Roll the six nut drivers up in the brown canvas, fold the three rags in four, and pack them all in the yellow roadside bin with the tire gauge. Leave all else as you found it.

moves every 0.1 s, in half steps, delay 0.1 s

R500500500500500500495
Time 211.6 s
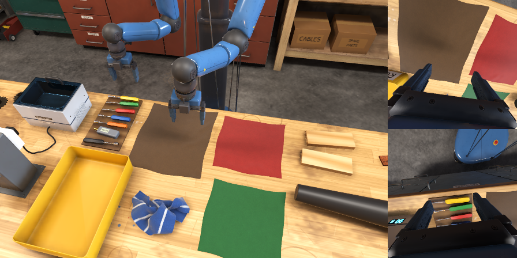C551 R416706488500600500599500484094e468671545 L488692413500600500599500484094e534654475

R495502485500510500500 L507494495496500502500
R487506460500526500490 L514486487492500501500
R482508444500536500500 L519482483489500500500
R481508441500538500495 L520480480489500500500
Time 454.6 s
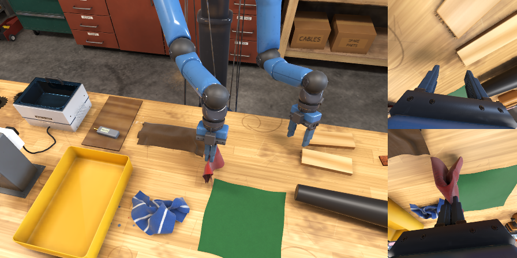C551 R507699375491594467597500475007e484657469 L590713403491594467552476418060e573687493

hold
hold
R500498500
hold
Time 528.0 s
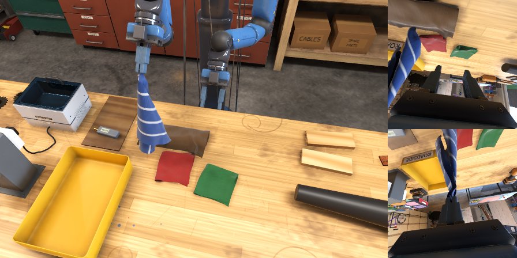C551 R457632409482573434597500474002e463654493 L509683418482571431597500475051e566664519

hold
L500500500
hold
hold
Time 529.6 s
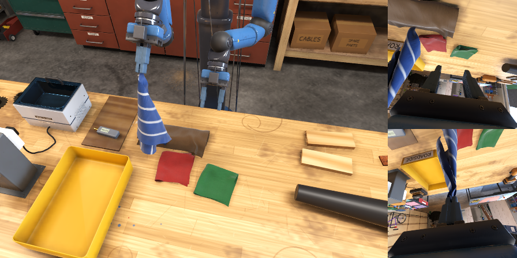C551 R457632408482573435597500474002e463654493 L509683418482571431597500475051e566664519

hold
hold
hold
hold
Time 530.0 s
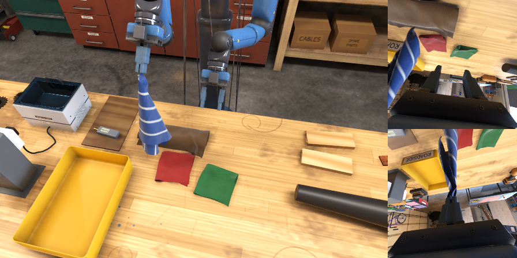C551 R457632408482573434597500474002e463654493 L509683418482571431597500475051e566664519

hold
hold
hold
hold
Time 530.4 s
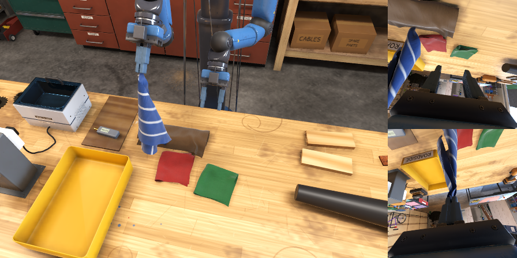C551 R457632408482573435597500474002e463654493 L509683418482571431597500475051e566664519

hold
hold
hold
hold
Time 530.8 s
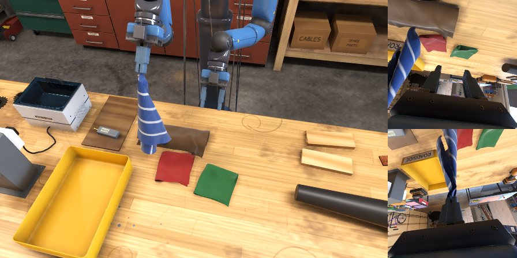C551 R457632408482573435597500474002e463654493 L509683418482571431597500475051e566664519

hold
hold
hold
hold
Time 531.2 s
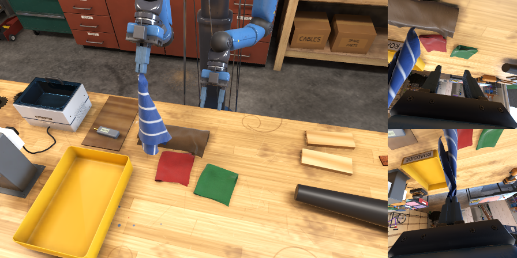C551 R457632408482573435597500474002e463654493 L509683418482571431597500475051e566664519

R502500499 L498500501500502500497
R506500493498508501500 L492496501496508502500
R510498489496516502500 L485494500493514505500
R512498488496520502500 L482492499492516506500
R513500485496520502500 L482492499490518507495
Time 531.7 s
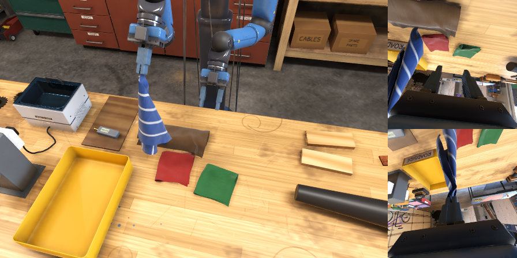C551 R458632407477572435594501467002e466653492 L506682418476568431595501468048e567664520

R513500485497520503500 L480492500490518507500
R511500486497520503500 L479492498490518507500
R512498488496520502500 L479492498492518506500
R512498488496520502500 L480492500491518504496
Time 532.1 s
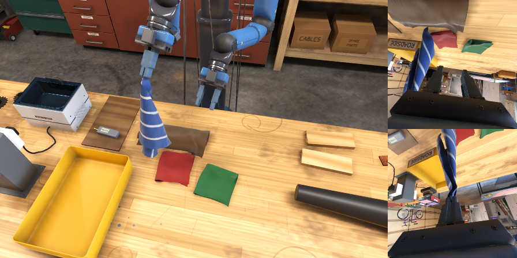C551 R461632403465570438588501453002e470651490 L502681418463561430590503456043e568664522

R511500486496520502500 L480492500491518504500
R512500488496520502500 L480492500490516507500
R512500488496520502500 L481490502490516507500
R512500488497520503500 L481492502492518506495
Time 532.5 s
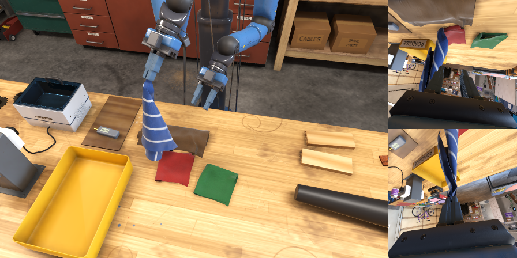C551 R464632401455568442580501440002e474649487 L497679418452555431583503444039e569664523

R512498488497520503500 L480492500492518506500
R512500488496520502500 L480490500490518507500
R512500488496520502500 L481490502490518507500
R512500488496520502500 L481492502492518506496
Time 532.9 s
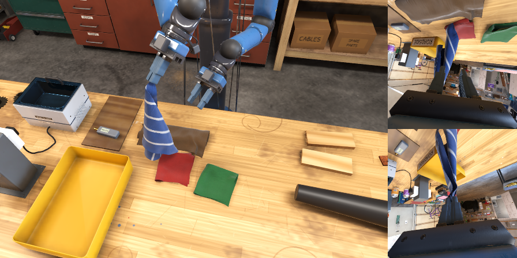C551 R466632398446566448569501428002e478646484 L493677418440547435574502433034e569664523

R512498488496520502500 L480492500491518504500
R513498490498520501500 L483492501491516504500
R508498494498512501500 L490494502495510504500
L496498502
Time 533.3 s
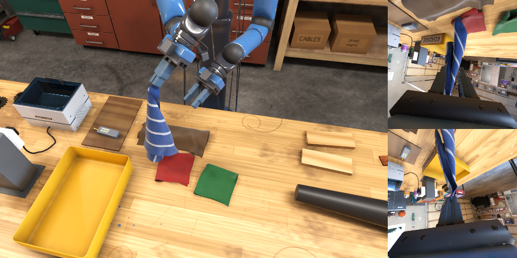C551 R469632395438564456558500419002e482642480 L489675418431541440565500424030e568664522

R500500500
hold
hold
hold
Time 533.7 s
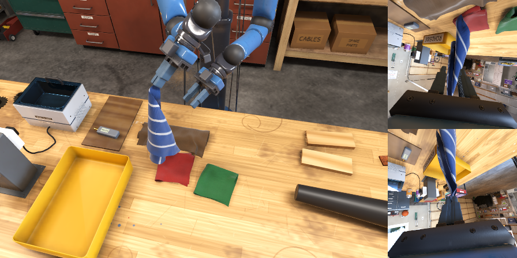C551 R469632395437564456558500418002e482642480 L489675418430541441565501424030e568664522

hold
R499500498
hold
hold
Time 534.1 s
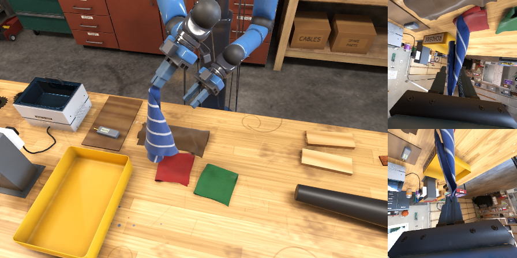C551 R469632395437564456558500419002e482642480 L489675418430541441565501424030e568664522

hold
hold
hold
hold
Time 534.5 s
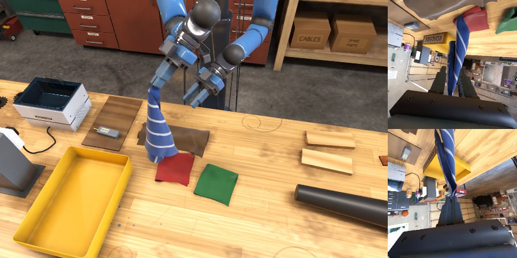C551 R469632395438564455558500419002e482642480 L489675418430541441565501424030e568664522

hold
hold
hold
hold
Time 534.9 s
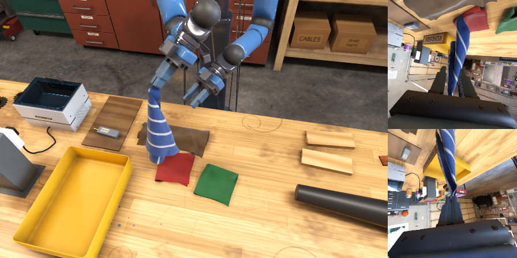C551 R469632395438564456558500419002e482642480 L489675418430541441565501424030e568664522

hold
hold
hold
hold
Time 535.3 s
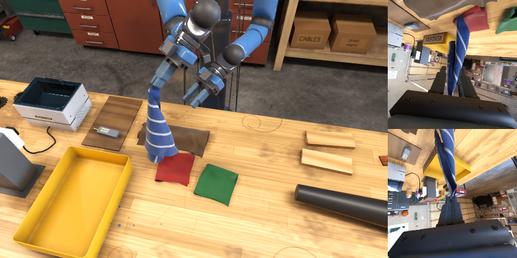C551 R469632395438564456558500419002e482642480 L489675418430541441565501424030e568664522

hold
hold
hold
hold
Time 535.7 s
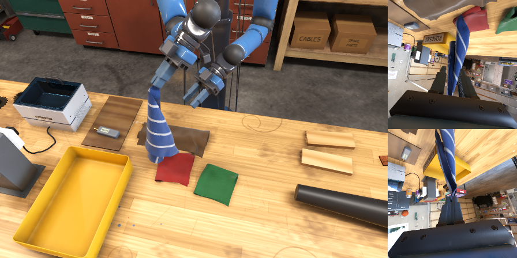C551 R469632395438564456558500419002e482642480 L489675418430541441565501424030e568664522

hold
hold
R500500500492510492500 L498506501500498500500
R500500500483520486500 L494514501500494500503
R500500500478522485500 L492518501499492498500
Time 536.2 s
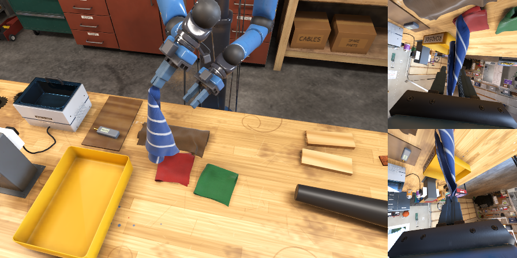C551 R469632395438565456554494416002e482642480 L489676418431541440566501425030e568664523

R501500502478522485500 L494516501499494498504
R501498502478522485500 L495516502502494499500
R500498500478522485500 L496516502502492499500
R500498500479522483500 L496516500500492500500
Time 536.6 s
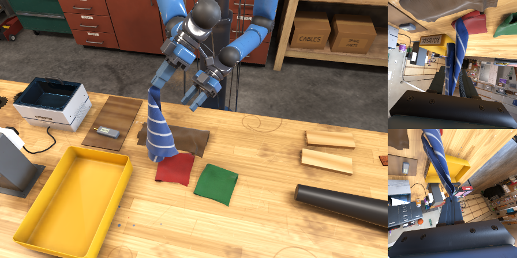C551 R469632395437564456537475411002e482642480 L487680418435542437570500428034e568664523

R500500500479522483500 L494518501500494500503
R498500501478522485500 L494518501502494499500
R498500501478522485500 L494516501502494499500
R501498502478522485500 L494516501500492500500
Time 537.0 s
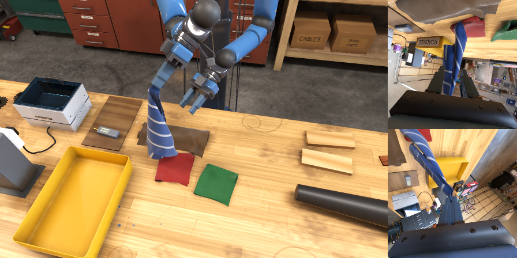C551 R469632395437564456518457412002e482642480 L486684418438542434573501432037e568664523

R501498502480522485500 L494516501500492500500
R500500500479522483500 L496516500502494499500
R500500500478522484500 L494516501502494499504
R500500500478522485500 L495516502500494500500
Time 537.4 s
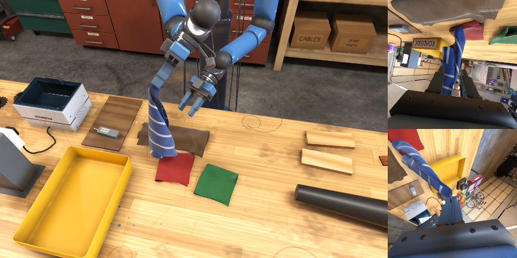C551 R469632395438565456497442418002e482642480 L485688418442543431577501436037e568664522

R500500500478522485500 L495516502500494500505
R500498500478522485500 L494516501501492497500
R501498502480522485500 L494516501501492497503
R501498502480522485500 L494516501500494500500
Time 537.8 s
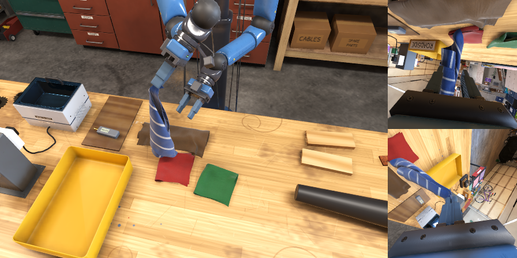C551 R469632395438564456478431431002e482642480 L484692419447544428580500441044e568664521

R500500500480520485500 L496514500500494500500
R500500500487512490500 L498508501
hold
hold
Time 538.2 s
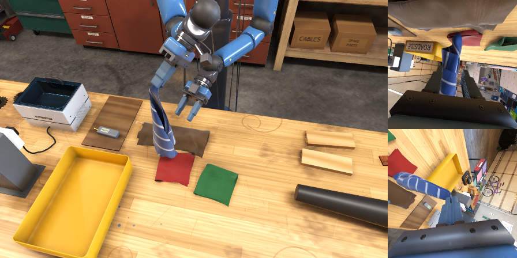C551 R469632395438565456464427443002e482642480 L483694419449544426582500443044e567664520

hold
L500500500
hold
hold
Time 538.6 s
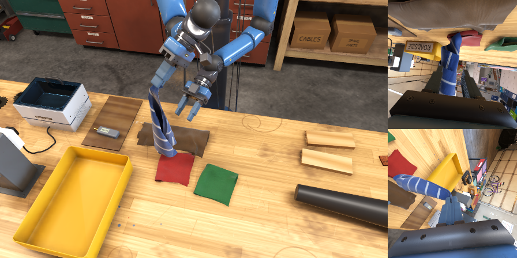C551 R469632395438565456464426443002e482642480 L483694419449544426582500443044e567664520

hold
hold
hold
hold
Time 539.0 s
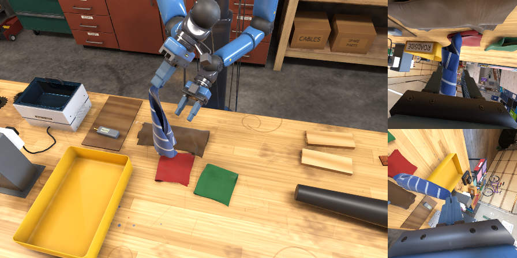C551 R469632395438565456464427442002e482642480 L483694419449544426582500443044e567664520

hold
hold
hold
hold
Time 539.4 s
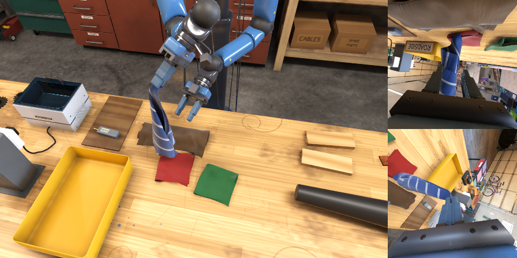C551 R469632395438565456464427442002e482642480 L483694419449544426582500443044e567664520

hold
hold
hold
hold
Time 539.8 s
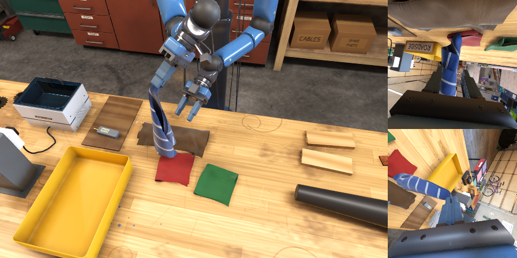C551 R469632395438565456464427442002e482642480 L483694419449544426582500443044e567664520

hold
hold
R500498500504494505500
R500498500510490509500
R501498502513488510500
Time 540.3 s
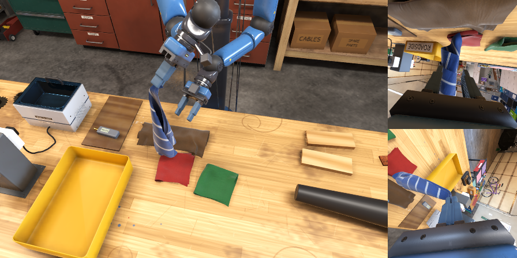C551 R469632395438565456469428438002e482642480 L483694419449544426582500443044e567664520

R500496500513486510500
R498496501513486510500
R498496501511488510500
R500498500511488510500
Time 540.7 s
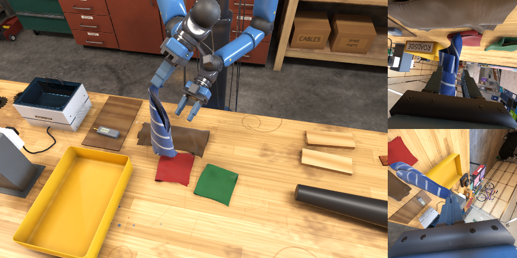C551 R469631395437564456481432429002e482642480 L483694419449544426582500443044e567664520

R501498502513486510500
R501498502513486510500
R500498500513486510500
R500496500514486511500
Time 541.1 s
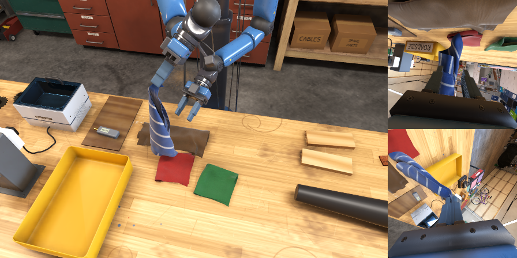C551 R469631395437564455493439421002e482642480 L483694419449544426582500443044e567664520

R500496500514486511500
R500498500513486510500
R500498500513486510500
R500496500513488510500
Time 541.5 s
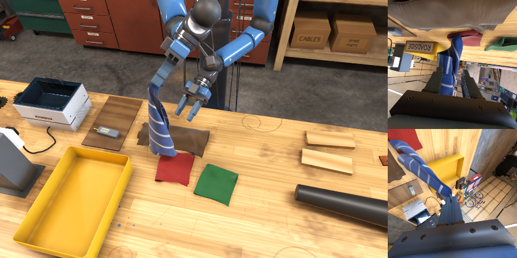C551 R469630395437564455507447415002e482642480 L483694419449544426582500443044e567664520

R500496500511488510500
R501498502507492506500
hold
hold
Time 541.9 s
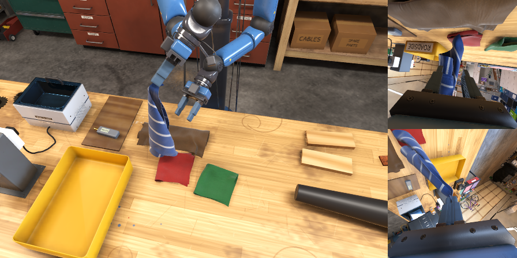C551 R469630395437563455514452413002e482642480 L483694419449544426582500443044e567664520

hold
hold
hold
hold
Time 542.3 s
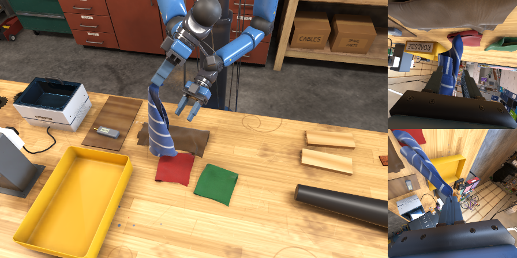C551 R469630395437563455514452413002e482642480 L483694419449544426582500443044e567664520

hold
hold
hold
hold
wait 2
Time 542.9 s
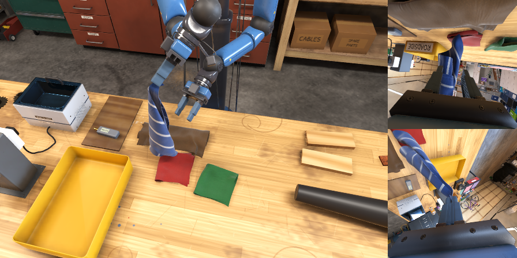C551 R469630395437563455514452413002e482642480 L483694419449544426582500443044e567664520

hold
hold
hold
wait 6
L492506491501510502503
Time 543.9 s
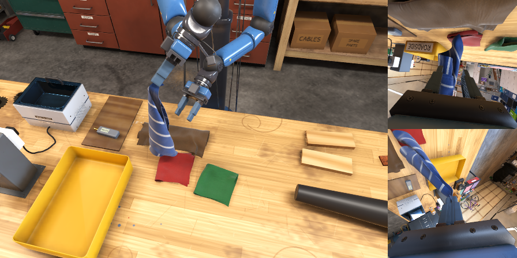C551 R469630395437563455514452413002e482642480 L483694419449544426582500443044e567664520

L485510480499522503505
L485512476498526501500
R499500498 L487512475498526501508
L488512477499526503500
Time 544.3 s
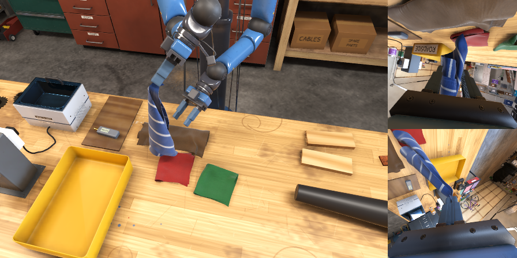C551 R469630395437563455514452413002e482642480 L480697414436543436571501430052e564664516

L486510478497526503503
L484510479496526502500
L484512479498526501503
L486510478499526503500
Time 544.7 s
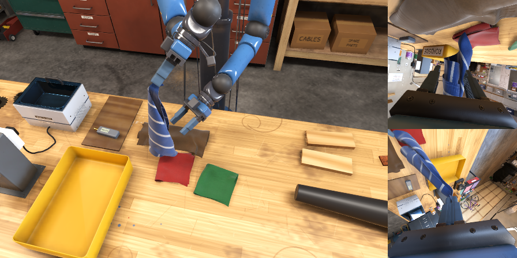C551 R469630395437563455514452413002e482642480 L476700409424541449556501417058e560664508

L487510480499524503500
L493506488498514501500
hold
hold
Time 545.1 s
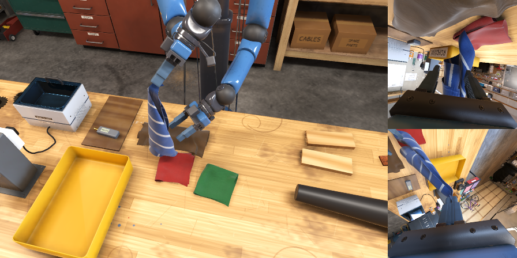C551 R469630394437563455514452413002e482642480 L474701406418539458546501411058e557662501

hold
hold
hold
hold
